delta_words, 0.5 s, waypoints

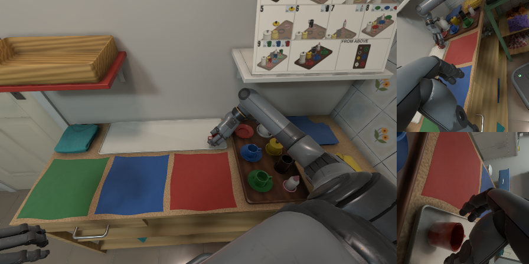R 84 599 516, -46 81 36, -52 8 -85, 74, tips 17 2 124, 28 92 125, 6 92 125, -13 40 66. L -370 422 21, 0 100 0, -79 0 -61, 96, tips 17 13 122, 29 -106 123, 6 -107 125, -18 -107 121. Base. Head -28 48. Camera 659, 0 74 67, 100 0 0

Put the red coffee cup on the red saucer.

R right 1 down 14 away 3 tipright 1 open 1t500500500i500500500m500500500r500501499 L right 0t500500500 B500500500 E501500
